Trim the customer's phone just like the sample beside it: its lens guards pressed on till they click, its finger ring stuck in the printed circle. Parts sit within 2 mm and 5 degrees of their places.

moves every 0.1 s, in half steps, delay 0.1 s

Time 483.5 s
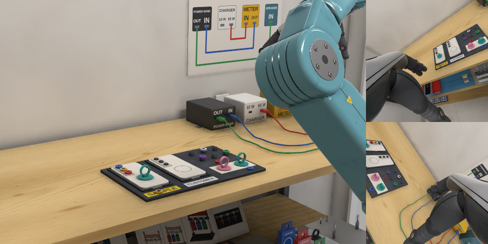C516 R592559608500600500416500554096t515488623i521606624m504606625e663558616 L556554510500600500584500446096t515512623i521394624m504394625e542538441

hold
B504498501
B515493502
B529487503
B541483504
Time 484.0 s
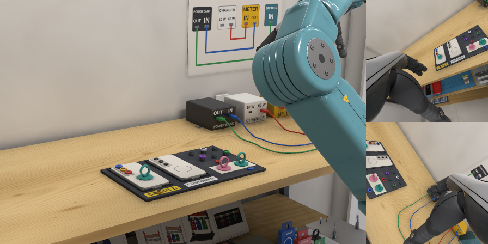C516 R590558611500600500416500554096t515488623i521606624m504606625e661558619 L554554513499600500584501446096t515512623i521394624m504394625e541538443

B548480506
B550479506
B545480505
B536484504
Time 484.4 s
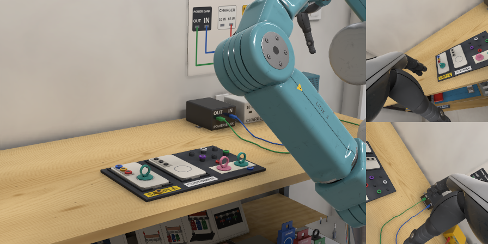C516 R574559630500600500415500553096t515488623i521606624m504606625e647558637 L540554531500600500585500448096t515512623i521394624m504394625e529539459

B523490503
B509496501
hold
hold
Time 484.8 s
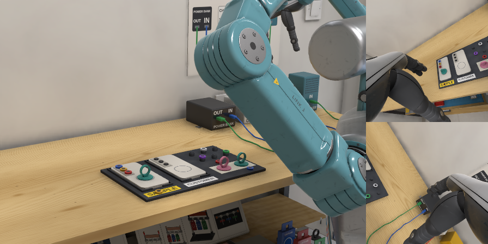C516 R568559637500600500415500552096t515488623i521606624m504606625e639558647 L534554538500600500586500448096t515512623i521394624m504394625e523538469

hold
hold
hold
hold
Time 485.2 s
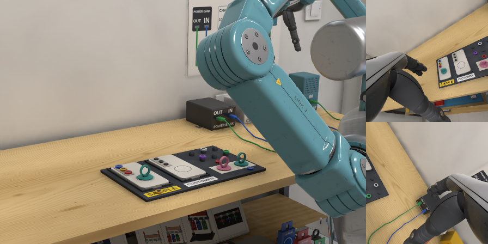C516 R568559636500600500415500552096t515488623i521606624m504606625e639558647 L535554538500600500585500448096t515512623i521394624m504394625e523538468

hold
Ri499500500m500493500
Ri497500500m500467494
Ri495500500m501445473
Ri495500500m502450457
Rm502473461
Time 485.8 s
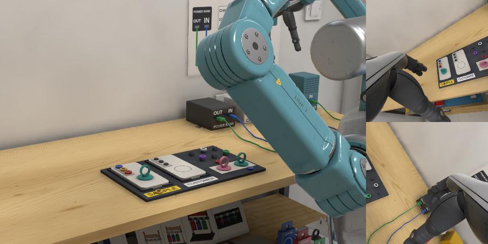C516 R568559637500600500415500552085t515488623i518605624m504571617e639558647 L535554538500600500585500448096t515512623i521394624m504394625e523538468

hold
Rm500498492
Rm500499494
hold
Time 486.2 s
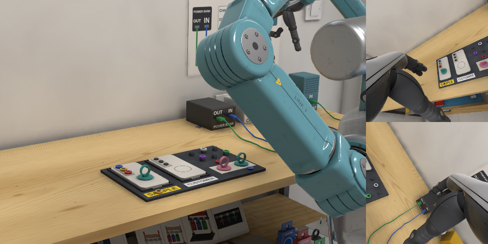C516 R568559637500600500415500552072t515488623i515605624m506544579e639558647 L535554538500600500585500448096t515512623i521394624m504394625e523538468

hold
hold
hold
R498508494500494500500t500505502i500490502
R494518487500486500500t500510502i500484501
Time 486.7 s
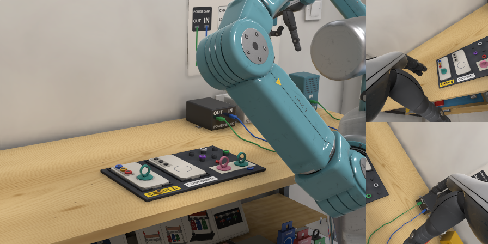C516 R568559637500600500415500552072t515488623i515605624m506544574e639558647 L535554538500600500585500448096t515512623i521394624m504394625e523538468

R488532476500480500500t500511501i500484497
R483544467500474500500t500511500i500488491
R481552458500472500500t500509496i501489483
R480556457498472501500t500510490i501490486
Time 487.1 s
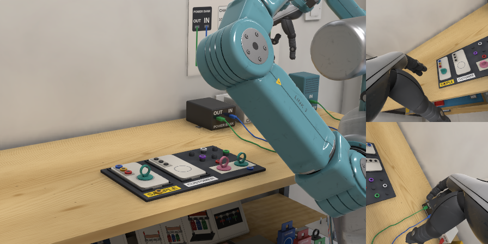C516 R565566631500600500407500537047t515502625i515584619m506544574e639562649 L535554538500600500585500448096t515512623i521394624m504394625e523538468

R479558455498472501500t500512483i501491492
R479558455499472498500t500510485i501490498
R480558454499472498500t501511491i501495500e495516507
R480558454500472500500t501510497i501495500
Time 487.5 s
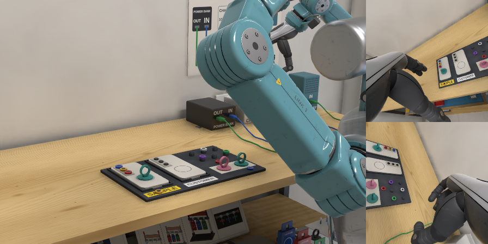C516 R561577622500600500402500520028t516515609i517572608m506544574e638566651 L535554538500600500585500448096t515512623i521394624m504394625e523538468

R482556456498472501500i500499500
R479556455498472501500t500501499i500495498m500500499
R479558455498472501500t500497500i500498500m500500501
R479558455500472500500t500502500m500500501
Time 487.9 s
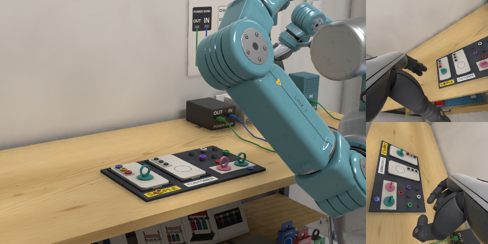C516 R556591611500600500400500497017t517523606i517567607m506544574e635571652 L535554538500600500585500448096t515512623i521394624m504394625e523539468

R479558455500472500500
R479558455500472500500t501504500
R480558454498472501500t500503499i500496499m500500499e473514502
R482558456498472501500t501508497i502491496m500500497
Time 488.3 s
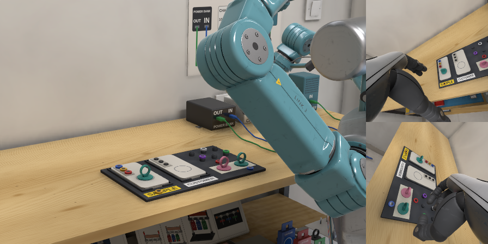C516 R552603602500600501403500476014t517526606i517567608m506543575e628574653 L535554538500600500585500448096t515512623i521394624m504394625e523538468

R482558456500472500500t500501500i500499500m500500499
R481560458500472500500i499504501m500500501
R485560469498472501500
R491560479498472501500
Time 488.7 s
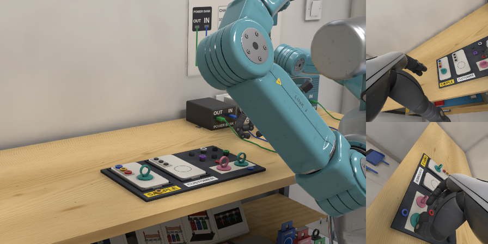C516 R548614594500600500409500459010t517529606i518564607m506543573e622578653 L535554538500600500585500448096t515512623i521394624m504394625e523538468

R497548490500478500500
R497530497500484500500
R499514498
R500504500
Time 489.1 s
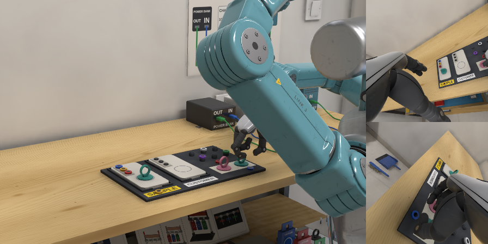C516 R547624591500600500417500444013t517527606i517567607m506543574e619584654 L535554538500600500585500448096t515512623i521394624m504394625e523538468

R500500500500500500500
hold
R500502500
R504512502
R505522503500498500500e507504502
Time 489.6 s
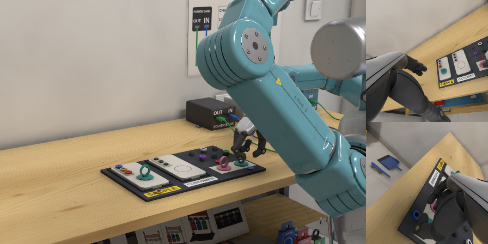C516 R547626591500600500418500443013t517527606i517567607m506543574e619585654 L535554538500600500585500448096t515512623i521394624m504394625e523538468

R504528502
R502524499
R500518500
R500512500t500502500i500498500
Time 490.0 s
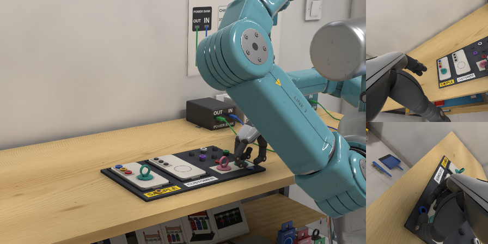C516 R548631591500600500418500442013t517527606i517567607m506543574e620586654 L535554538500600500585500448096t515512623i521394624m504394625e523539469

R500508500t500505500i500495500
hold
Ri500495500
Ri500495500
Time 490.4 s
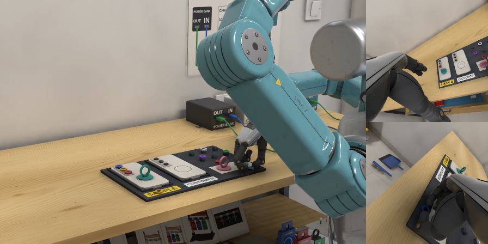C516 R548632591500600500418500442006t517532606i518563608m506543574e620587654 L535554538500600500585500448096t515512623i521394624m504394625e523539469

Rt500501500i500495500
Rt500498500i500499500
Rt500500499i500498499m500500499
Rt501503498i501497498m500500497
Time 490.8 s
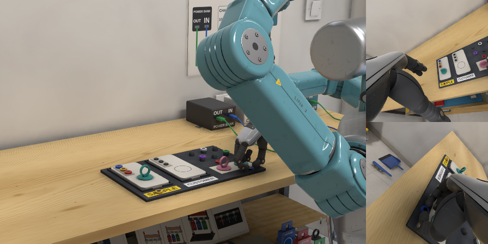C516 R548632591500600500418500442005t517531606i518560608m506543574e620587654 L535554538500600500585500448096t515512623i521394624m504394625e523539469

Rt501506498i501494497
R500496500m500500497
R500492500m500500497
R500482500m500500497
